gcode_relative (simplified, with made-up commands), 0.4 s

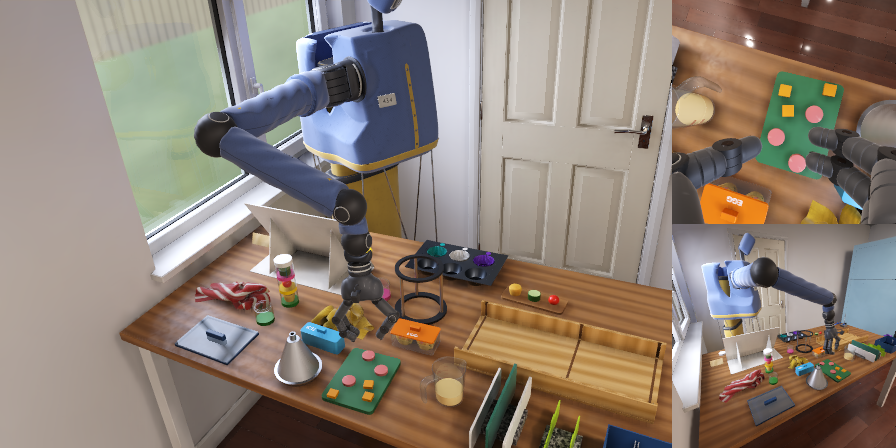R 762 -581 144, 22 -11 -97, -73 -68 -9, 48, tips 0 -35 161, 15 35 164, -15 35 164. Base. Camera 1796 -1179 1132, -78 41 -47, 51 85 -10

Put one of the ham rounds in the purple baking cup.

G91 G1 X8.6 Y24.5 Z-62.8 A5.4 B10.4 C2.4 S46.0
M100 (thumb) 0.0 -0.6 -4.7
M100 (index) 0.0 -5.8 -10.4
M100 (middle) 0.0 -5.8 -10.4
M100 (base) -0.2 0.0 -0.1
